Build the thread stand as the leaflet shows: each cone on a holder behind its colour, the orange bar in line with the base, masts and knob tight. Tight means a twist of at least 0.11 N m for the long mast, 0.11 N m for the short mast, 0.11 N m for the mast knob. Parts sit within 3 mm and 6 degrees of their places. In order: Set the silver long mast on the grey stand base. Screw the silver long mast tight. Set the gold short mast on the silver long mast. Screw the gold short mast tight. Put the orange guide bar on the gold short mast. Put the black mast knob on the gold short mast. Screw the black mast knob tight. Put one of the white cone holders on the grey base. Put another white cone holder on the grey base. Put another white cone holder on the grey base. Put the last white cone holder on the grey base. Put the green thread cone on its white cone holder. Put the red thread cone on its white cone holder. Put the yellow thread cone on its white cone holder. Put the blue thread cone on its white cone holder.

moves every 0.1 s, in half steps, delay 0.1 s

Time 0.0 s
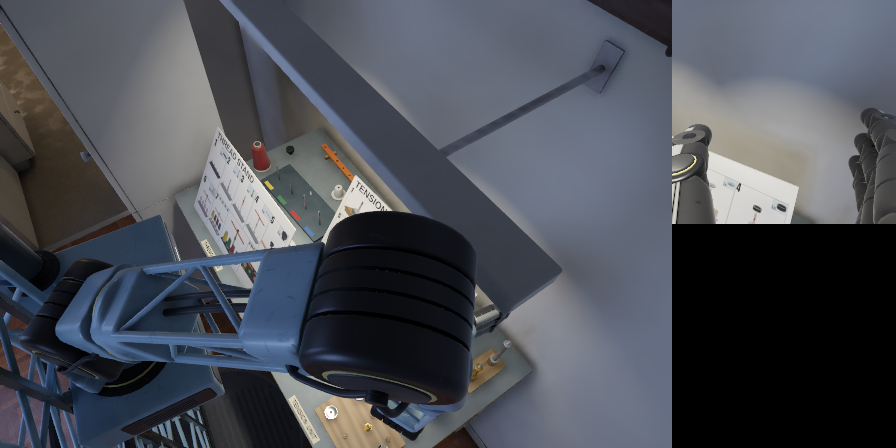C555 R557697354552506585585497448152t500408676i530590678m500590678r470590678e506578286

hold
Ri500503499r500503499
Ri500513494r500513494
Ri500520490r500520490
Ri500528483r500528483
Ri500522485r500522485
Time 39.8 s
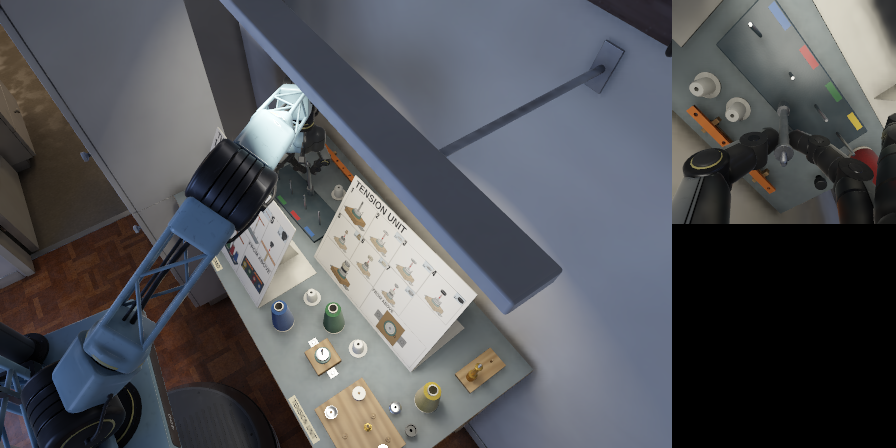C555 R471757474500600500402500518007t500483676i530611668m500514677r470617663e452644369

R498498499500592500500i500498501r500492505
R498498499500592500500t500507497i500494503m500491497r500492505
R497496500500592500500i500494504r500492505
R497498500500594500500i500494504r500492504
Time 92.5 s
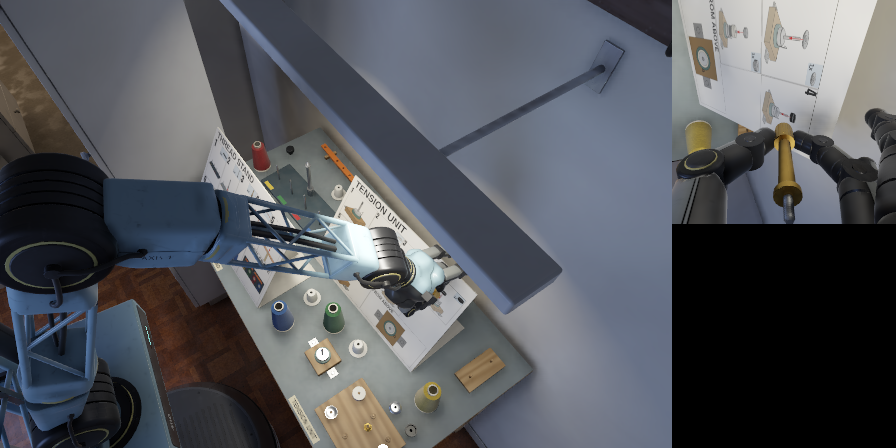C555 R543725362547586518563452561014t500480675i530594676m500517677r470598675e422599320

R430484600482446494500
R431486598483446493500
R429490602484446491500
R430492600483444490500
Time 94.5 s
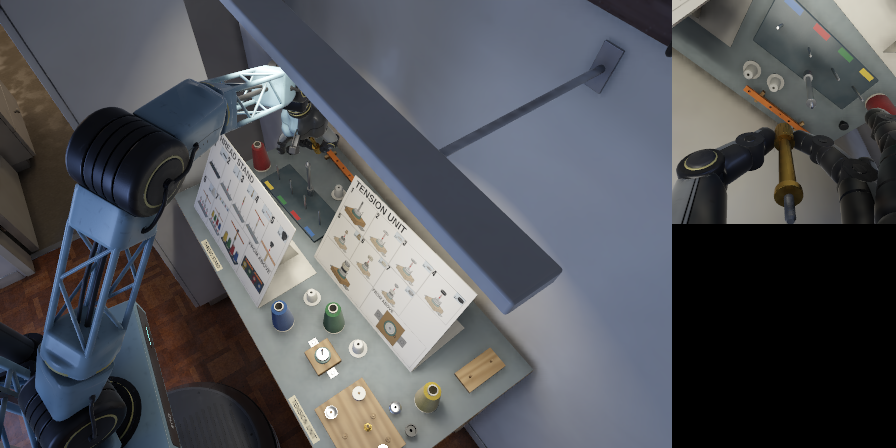C555 R477727472512598518403507524014t500480675i530594677m500517677r470598676e428618360

R471520568472470514500e512582600
R478524548478476514500
R486532522486484509500
R492534504491492506500
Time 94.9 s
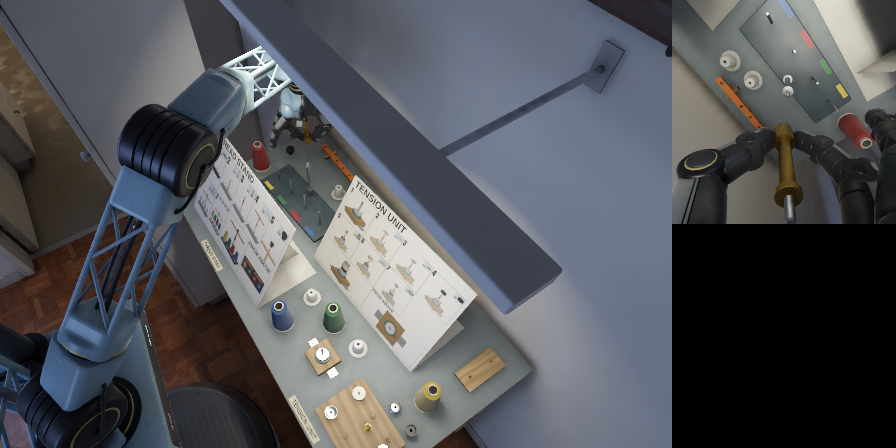C555 R472733483501600502400500505014t500480675i530594677m500517677r470598676e431633376

R495520496496496502500
hold
hold
hold
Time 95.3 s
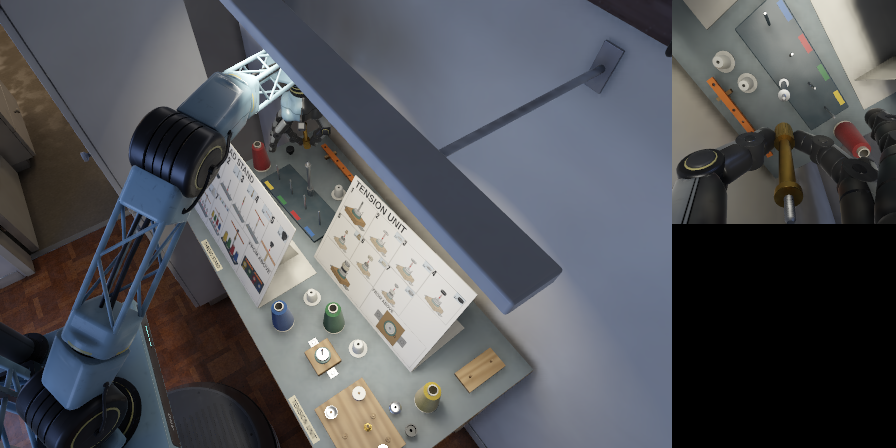C555 R471735482500600500400500503014t500480675i530594677m500517677r470598676e432635378

R501508486499500502500
R501514471499500504500
R501516464499500504500
R503516465499500504500
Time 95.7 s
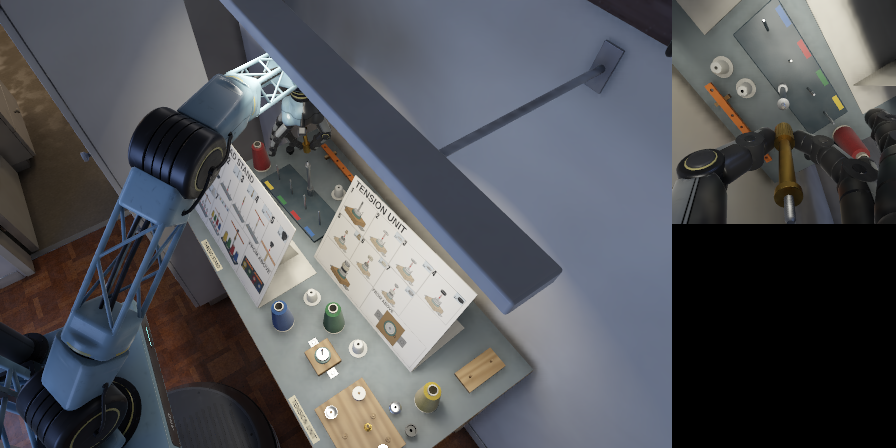C555 R471737479498600500400498503014t500480675i530594677m500517677r470598676e433634376

R499518477499500504500
R501518486
R500512493
hold
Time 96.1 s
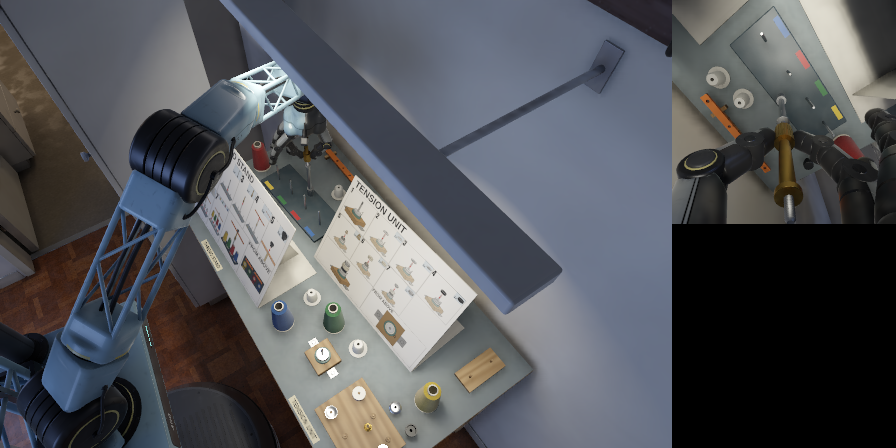C555 R471741474496600500400496503014t500480675i530594677m500517677r470598676e434632373

R500498500
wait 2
R500504500
R500506500
R500510500
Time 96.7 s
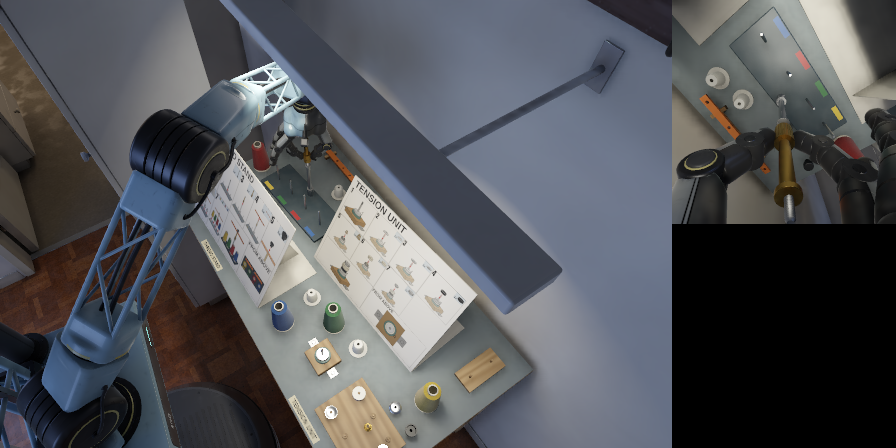C555 R471742474496600500400496503014t500480675i530594677m500517677r470598676e435633373

R500510500
R500510500
R500508500
R498510499
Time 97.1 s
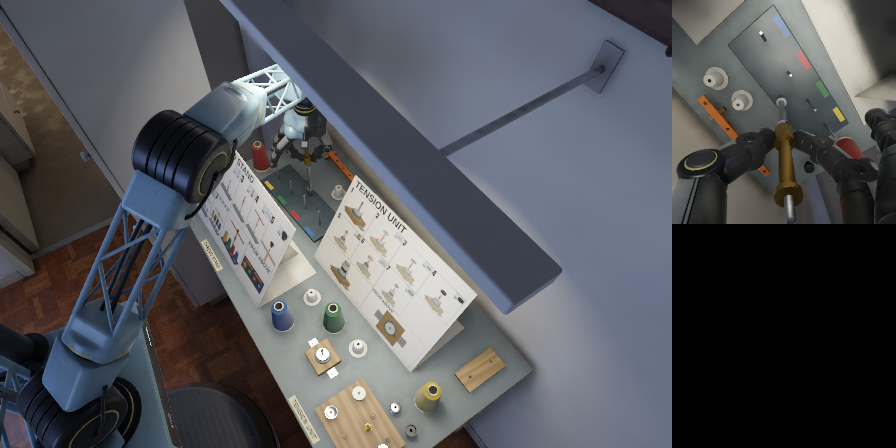C555 R471744474496600500400496503014t500480675i530594677m500517677r470598676e435634374

R498510499
hold
R500500500
hold
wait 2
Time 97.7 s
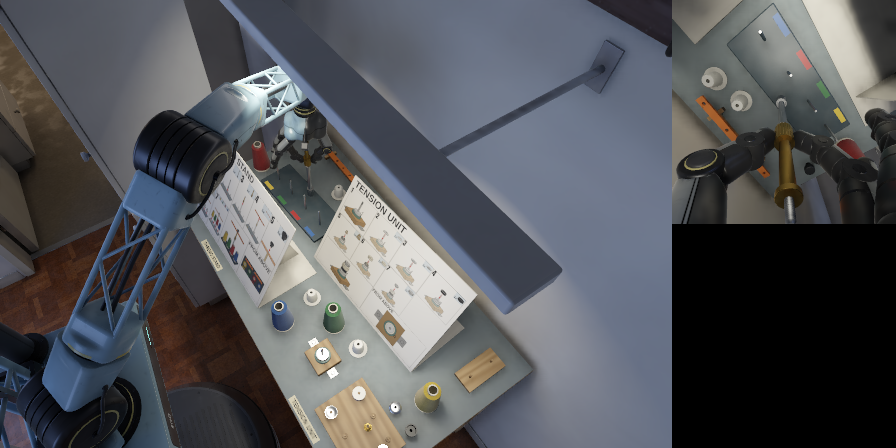C555 R471745474496600500400496503013t500480675i530594677m500517677r470598676e435634374

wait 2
R500500500500502500500t500516494m500474489r500499500
R500498500500508500500t500513495m500478491
R500498500500540500500t500511496m500481493r500499500
R500500500500574500500t500509497m500485494r500498501
R501500498500592500500t500507497m500487495
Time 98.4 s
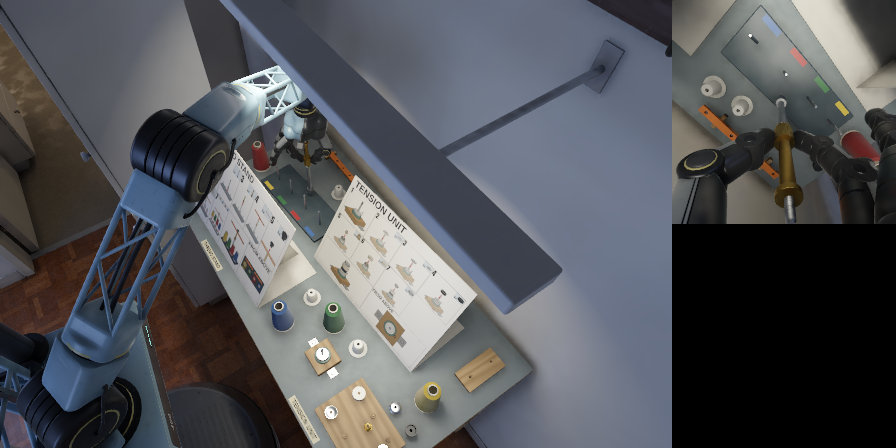C555 R471745474496600501405496531014t500480675i530594677m500517677r470596676e433633375

R501500498500596500500t500507498m500488496
R501500498500594500500t500506498m500489496r500499500
R501500498500592500500m500490496
R500500500500592500500
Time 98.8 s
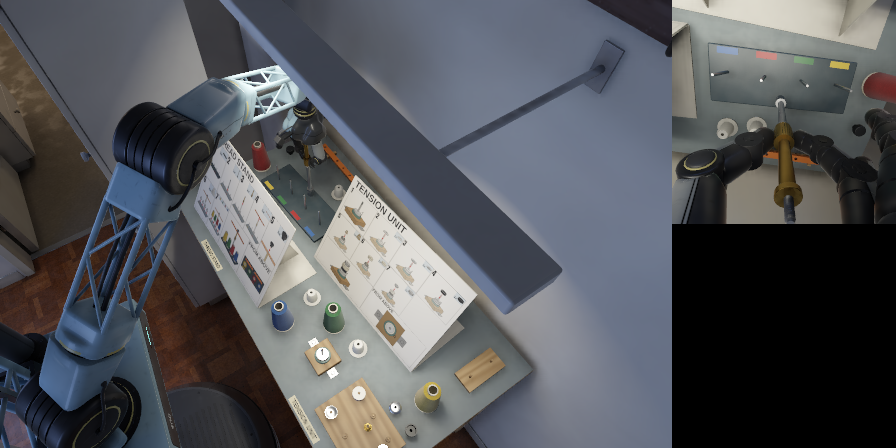C555 R472745474497600503440496580015t500479675i530594677m500517677r470594677e428631376

R500498500500592500500t500506498m500491497
R498498499501590498500
R498500499501590498500t500507498
R498500499500590500500e458498521
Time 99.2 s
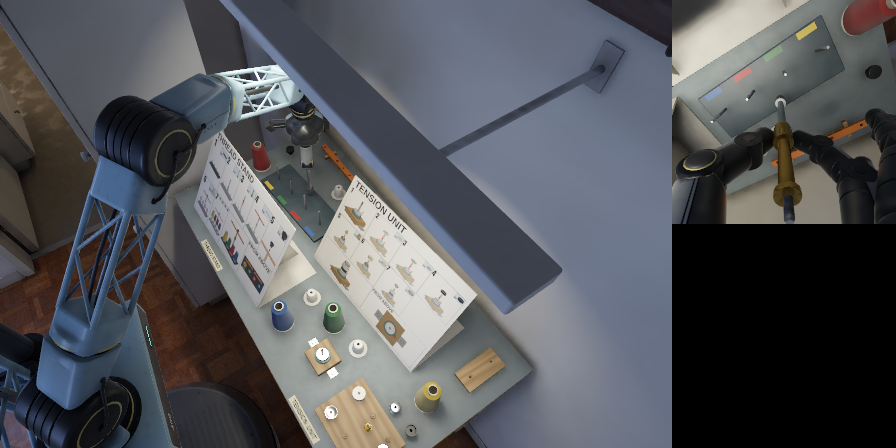C555 R472745474500600504511496599015t500478675i530594677m500517677r470594676e419629379

R500500500500590500500
R497498500500590500500
R497498500500592500500t500506498m500492497
R499500502500592500500
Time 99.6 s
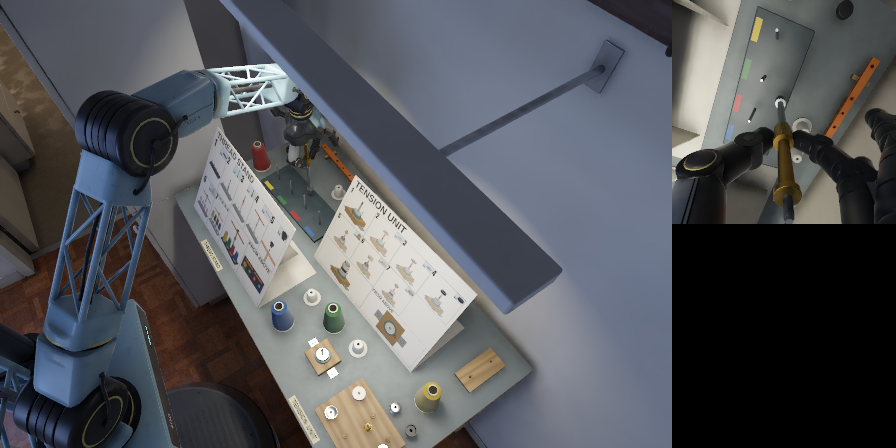C555 R472745473502600504564496576015t500478675i530594677m500517677r470594676e413629382

R499500502500590500500t500505498m500493497
R499498502500590500500
R499498502500590500500
R499498502501590498500t500507498m500492498
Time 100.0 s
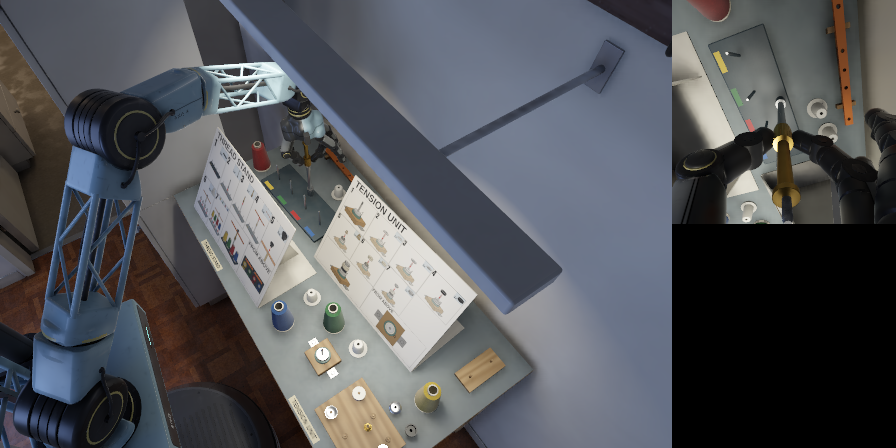C555 R471745473503600501598497519015t500478675i530594677m500517677r470594676e406630386

R499498502500590500500
R497498500500592500500e466520527
R499500502500592500500t500507498m500490497
R499500502498590499500t500504499m500492497
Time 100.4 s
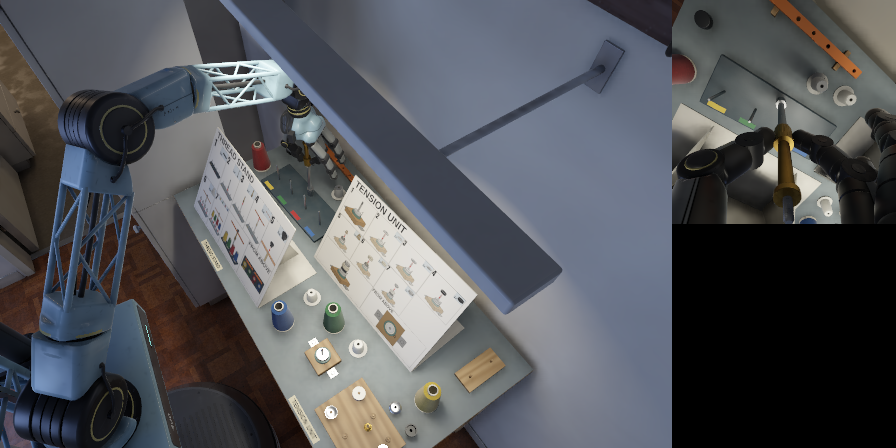C555 R471745474504600499584496447015t500480675i530594677m500518678r470594676e398635393

R499500502500590500500t500503499i500501499m500493497r500501499
R499500502500590500500t500502499i500505498m500495498r500504498
R499500502500590500500i500508496m500496498r500508496
R500500503500590500500i500510495r500510495
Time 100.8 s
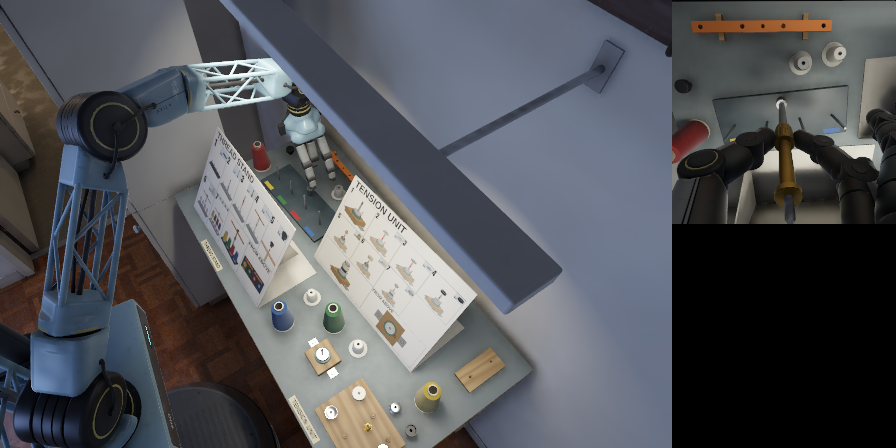C555 R471745474502600497541496409016t500479675i530597675m500518678r470596675e394638396

R499500502500572500500i500508495m500494498r500509496
R500498500500540500500t500503499i500504498m500492497r500505498
R500500500500516500500t500504499i500498501m500489497r500498501
Ri500494504r500495503
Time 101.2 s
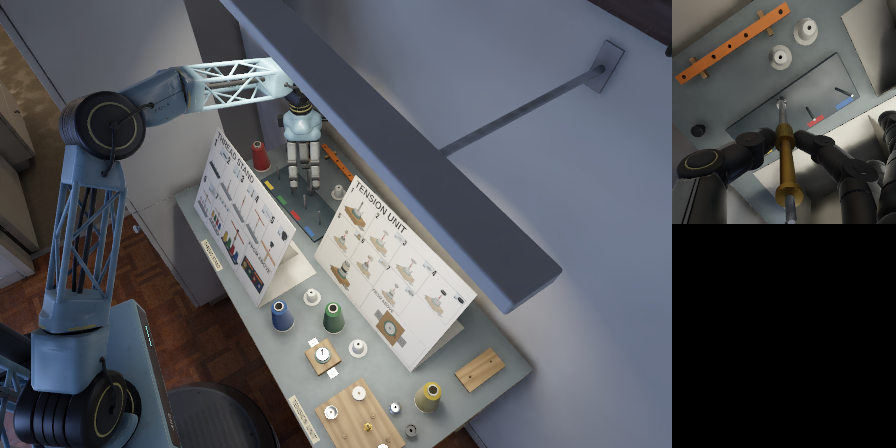C555 R471745474501600496498496400015t500480675i530605671m500519678r470606671e392641399

Ri500492504r500494503
Ri500493503r500494503
Rt500502499i500497501m500492497r500496502
R499500502500500500500t500501500i500501500m500496499r500500501
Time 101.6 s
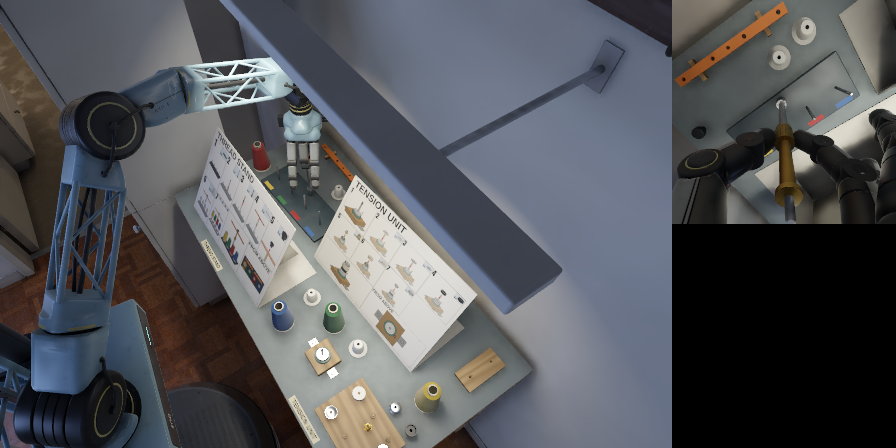C555 R471745474501600496498496400015t500480675i530596675m500518678r470599675e392641399

R499500502500502500500t500500499i500504499m500499500r500503498
R500500500503500500500t500499500i500503499m500501500
R501502498507494500500
R502502497509478501500t500498500m500500499
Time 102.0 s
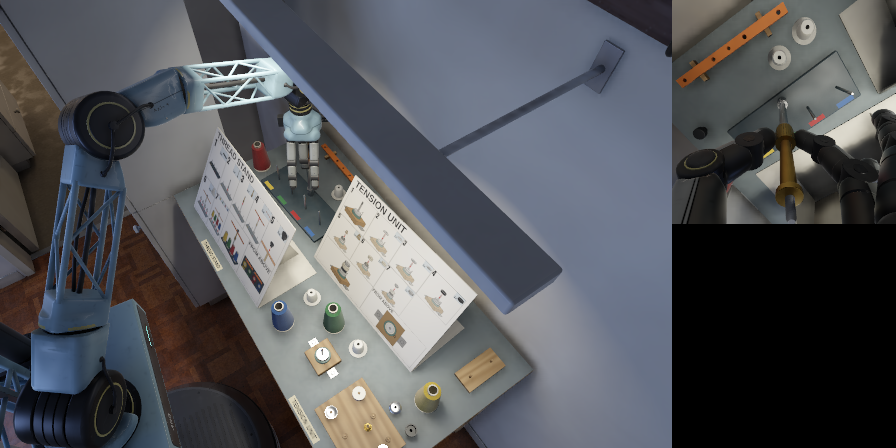C555 R471745474501600497497497400018t500479675i530600674m500520679r470601673e392641399

R502502497503456502500t500498500m500501499r500501500e511488488
R503500500502434501500t500495500m500504499
R500500500500418500500t500496500m500504500
R501498498500410500500t500498500
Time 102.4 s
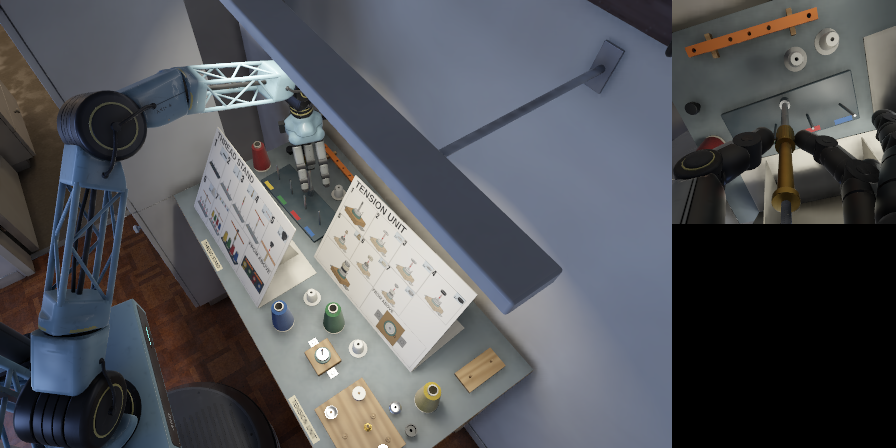C555 R471746474500600500542500409025t500475675i530600674m500523678r470602673e395637395

R501498498500408500500t500499500i500509495r500508495
R500500500500406500500t500499500i500516490r500515490
R500500500500406500500i500516489r500516489e523490485
R500498500500408500500t500499501i500514490r500514490
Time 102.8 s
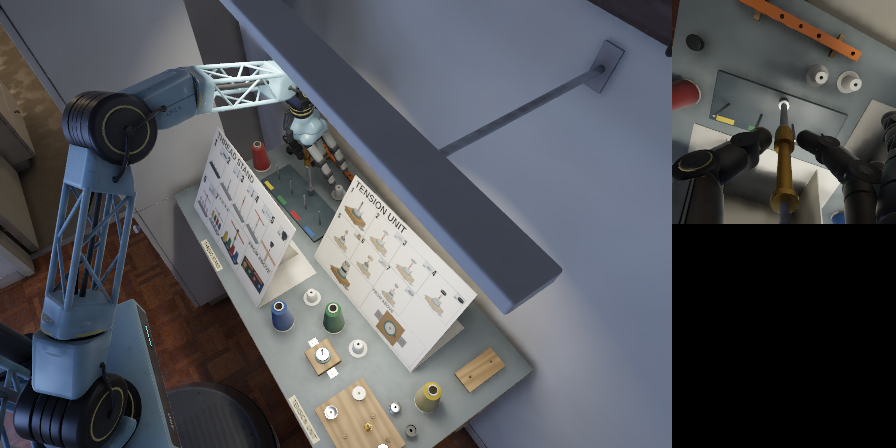C555 R471745474500600500586500449026t500474675i530611668m500524678r470612667e400635392

R500500500500408500500i500510492r500509493
R501500498500408500500i500507494r500506495
R501500498500406500500
R500498500500406500500i500505496
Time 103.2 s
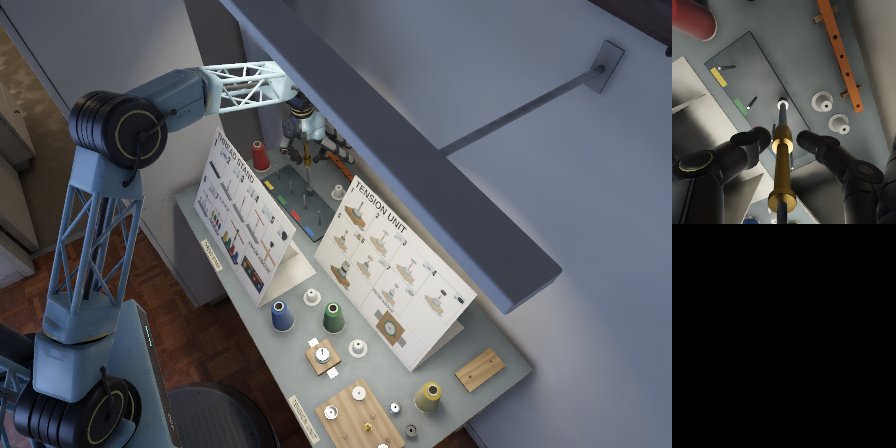C555 R471746474500600500599500515027t500474676i530621661m500524678r470623658e406633389

R500498500500408500500i500505496
R500500500499408502500
R500500500499408502500i500501499
R501500498500408500500e524496488
